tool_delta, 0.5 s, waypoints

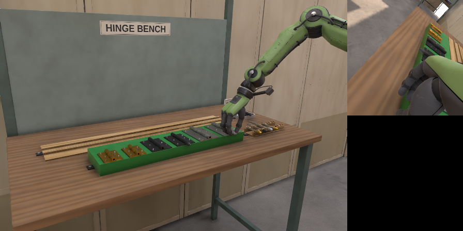R 237 365 1001, 3 100 6, -87 6 -49, 22, tips 13 29 124, 23 66 126, 6 66 125, -10 40 66. Base. Camera 431, 1 29 96, 100 -2 0

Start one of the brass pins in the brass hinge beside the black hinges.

R476469488496506479489t503507499i500494498m500495498r500501498 B500500500
